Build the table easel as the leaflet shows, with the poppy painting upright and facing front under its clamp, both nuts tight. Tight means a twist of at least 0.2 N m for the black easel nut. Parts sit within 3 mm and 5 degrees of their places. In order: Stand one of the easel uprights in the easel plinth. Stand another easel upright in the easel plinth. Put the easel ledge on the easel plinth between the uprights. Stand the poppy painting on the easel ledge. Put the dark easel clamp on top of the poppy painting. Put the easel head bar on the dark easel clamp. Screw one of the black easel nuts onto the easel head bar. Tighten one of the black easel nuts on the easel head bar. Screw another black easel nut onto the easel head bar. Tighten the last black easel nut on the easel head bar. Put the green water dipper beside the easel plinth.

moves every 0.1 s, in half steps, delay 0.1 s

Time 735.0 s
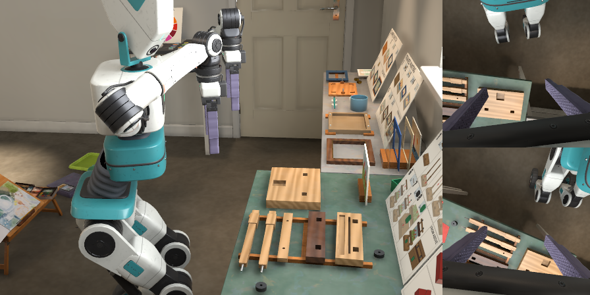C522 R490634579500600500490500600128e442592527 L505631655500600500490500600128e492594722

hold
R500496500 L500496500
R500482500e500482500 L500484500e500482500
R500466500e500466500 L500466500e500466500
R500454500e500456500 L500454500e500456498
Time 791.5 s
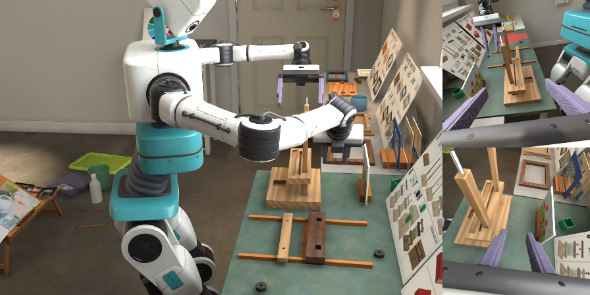C522 R583659600509580560599500484044e524601511 L563643680486550415401500516128e497610743

R582496558482502502500
R571504571482502500500
R562506578483502498500
R553506576485502499500
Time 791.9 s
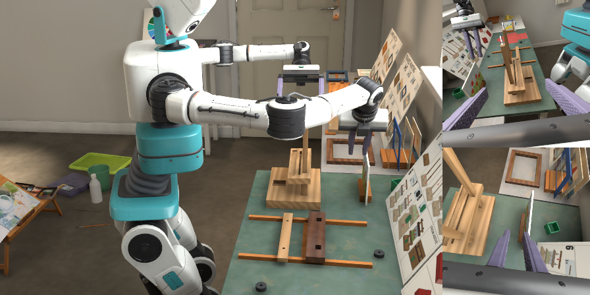C522 R600658613507587549599501484028e539598535 L563643680486550415401500516128e497610743

R541506560487502499500
R529506542491502498500
R515504521
hold
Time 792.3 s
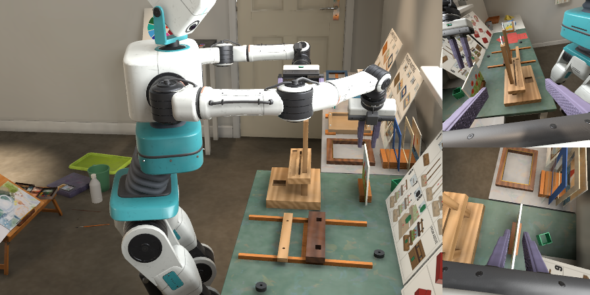C522 R608659624507591542599500483028e542597552 L563643680486550415401500516128e497610743

hold
hold
R501516504500502500500
R501532506
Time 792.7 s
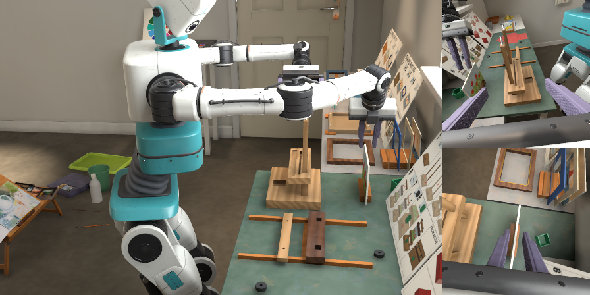C522 R608659625508590542598499483028e542598552 L563643680486550414401500516128e497610743

R501544504
R500546502
R500540500
R500532500
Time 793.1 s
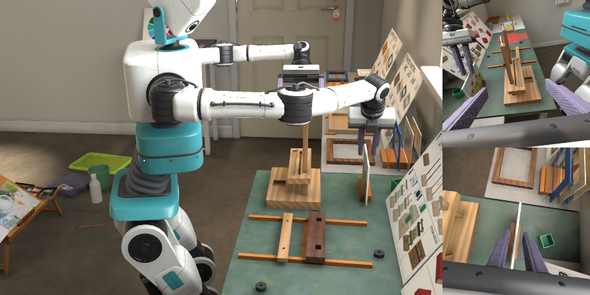C522 R608669625508591542598500482028e543603553 L563643680486550414401500516128e497610743

R502518500
hold
hold
R498498500500500500472
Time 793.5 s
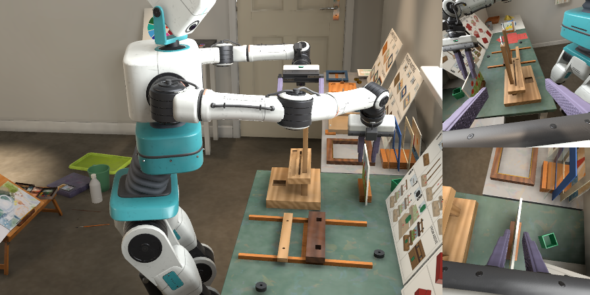C522 R609672625508591542598500482028e542604553 L563643680486550414401500516128e497610743

hold
hold
hold
hold
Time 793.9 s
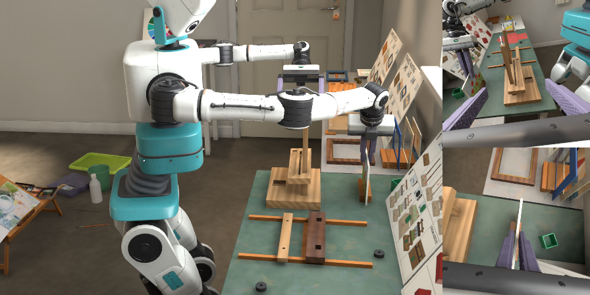C522 R608672625508591542598500482004e542604553 L563643680486550414401500516128e497610743

hold
R500498500
R500480500
R500460500
R500452500
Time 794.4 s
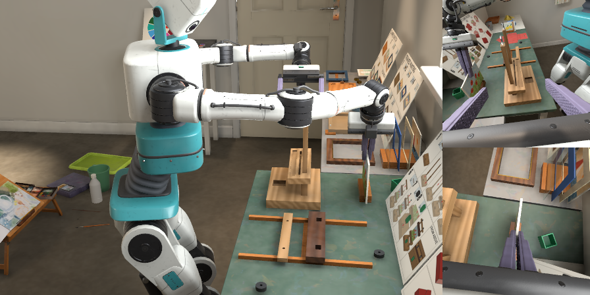C522 R608667625508591542598500482004e543602553 L563643680486550414401500516128e497610743

R500458500
R500476500
hold
R500498500
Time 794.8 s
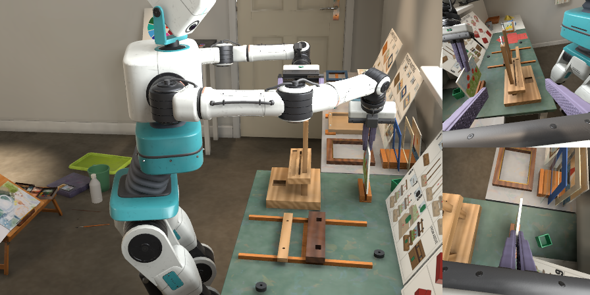C522 R608662625508591542598500482004e543599552 L563643680486550414401500516128e497610743

hold
R498496500 L500502498500500500460
R488482503500500498500 L502508489500500500460
R476462502499500494500 L503518479500500500460
R462438503500500492500e491456453 L504522472
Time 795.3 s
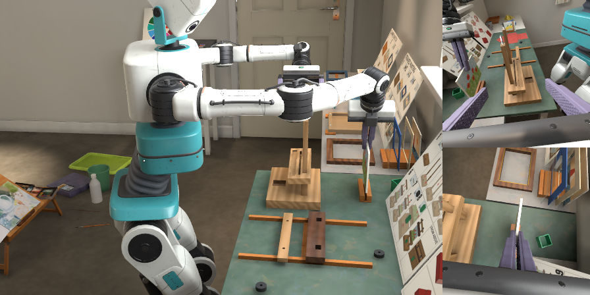C522 R607659626509591541598498482004e542596549 L563644678486550414401500516128e498611742

R450420506500498492500 L503524470
R444412507500498492500 L505522470500500500460
R444412507500498492500 L505524470500500500462
R444410507500498492500 L505524470
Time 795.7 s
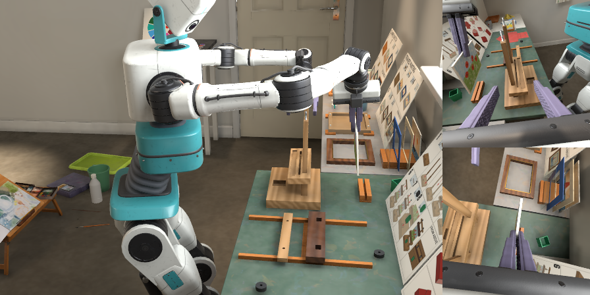C522 R596642627516590541598491482004e539585539 L564649672486550414401500516058e500614740

R442408508500498492500 L503522470
R442408508500498490500 L504520474
R442410506500498490500 L503518477
R444408507500498490500e477446489 L503512487
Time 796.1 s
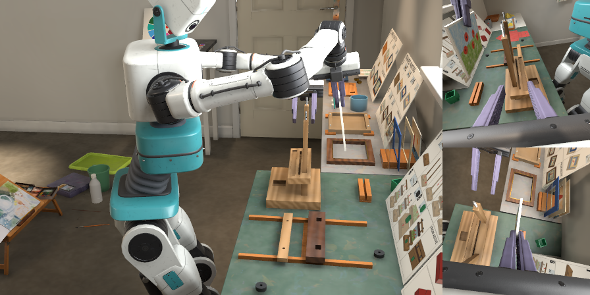C522 R583622629523588541597483483004e534575534 L565654666486550414401500516050e501616738

R444408507500498492500e476446495 L501504496
R442410508500498492500
R442412508500500490500
R433420510500500492500
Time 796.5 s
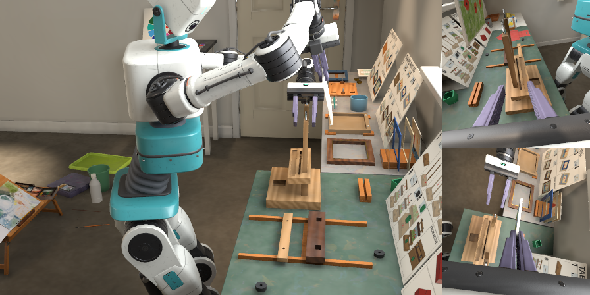C522 R571602630529586541596475484004e529563533 L565655665486550414401500516050e501616738

R420436511501498494500
R411464513499498496500
R407498514500500498500e479472499
R431546513e492492492
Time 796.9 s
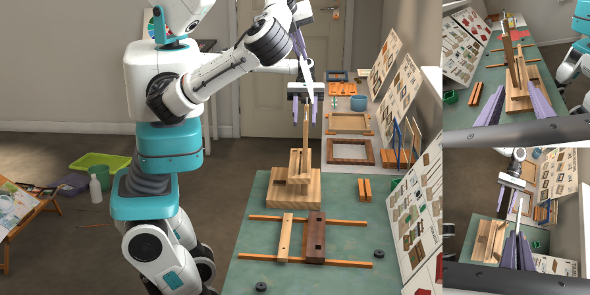C522 R553591633533585541594471485004e524556534 L565655665486550414401500516050e501616738

R462582505e507516488
R490602500e518534487
R504608499e520540491
R508608498e521540493
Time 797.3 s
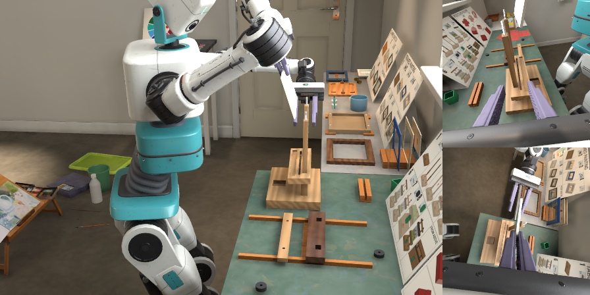C522 R546609634533585541594471484004e527561531 L565655665486550414401500516050e501616738

R508604498e520540497
R508596498e520540499
R508586498e519538502
R508572498e515532503
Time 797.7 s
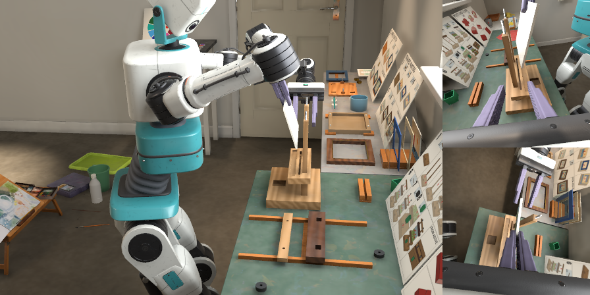C522 R548631634533585541594471484004e531570531 L565655665486550414401500516050e501616738

R508558498e511526503
R508546498
R508538498
R504522499
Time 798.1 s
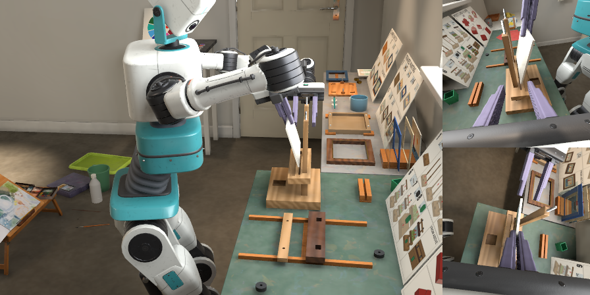C522 R549644633533585541594471485004e533575531 L565655665486550414401500516050e501616738

hold
hold
hold
R502504501
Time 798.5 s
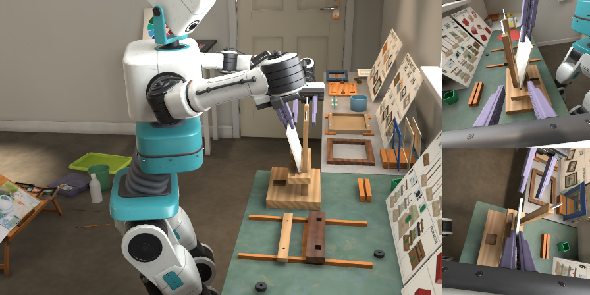C522 R550645633533585541594471484004e533576531 L565655665486550414401500516050e501616738

R503510503
R500510502
R498504499
R495500497
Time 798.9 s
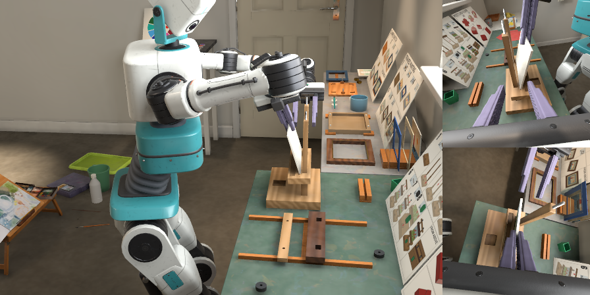C522 R550647634533585541594471485004e534577532 L565655665486550414401500516050e501616738

R495500495
R493500496
R491500496
R493500498500500502500
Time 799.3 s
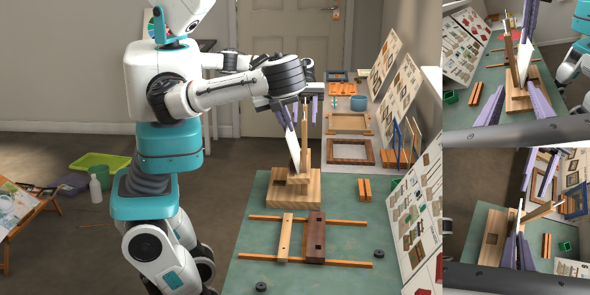C522 R548647633533585541594471485004e534577531 L565655665486550414401500516050e501616738

R500500498501500504500
R507500496501500512500
R515500494502500518500
R521502495503500522500
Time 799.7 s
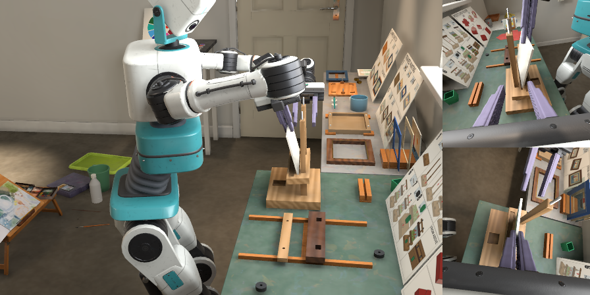C522 R550647632527587542596478485004e533578529 L565655665486550414401500516050e501616738

R524502498503500522500 L500500498
R524504498501502520500 L498504484
R522506499500502516500 L496510466
R518508500499500513500 L492512450
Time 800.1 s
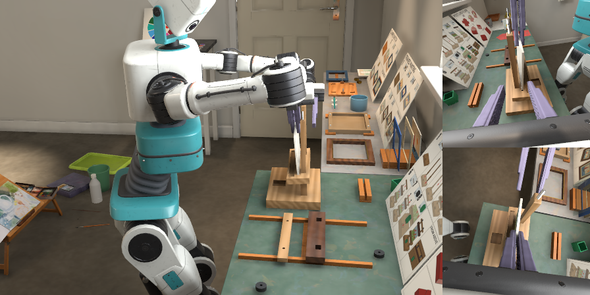C522 R555648632513589543599494484004e534582528 L565656661486550414401500516050e502617737

R515506501498500509500 L491514445e506506492
R509506502497500505500 L491514445e506504492
R507504502499500502500 L494514448e508506490
R504502501 L499510461
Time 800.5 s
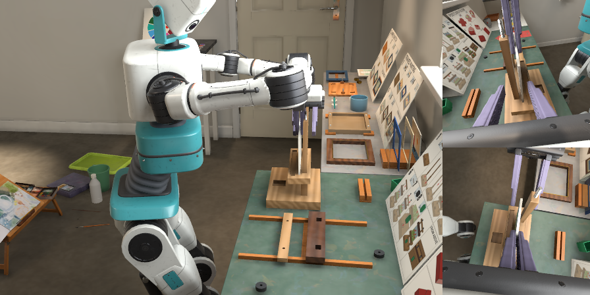C522 R557649632508590542599499484004e535583530 L563659649486550415401500516050e503618735

R502500500500500500500 L506506476
L512502489
R502500500 L514500497
L510500498
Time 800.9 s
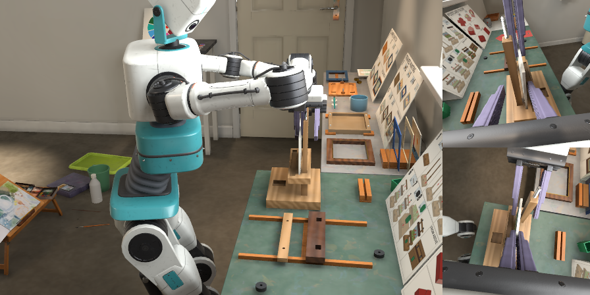C522 R557650632508590542599499484004e535583530 L565660646486550414401500516050e506619733

hold
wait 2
R500500500500500500518
hold
hold
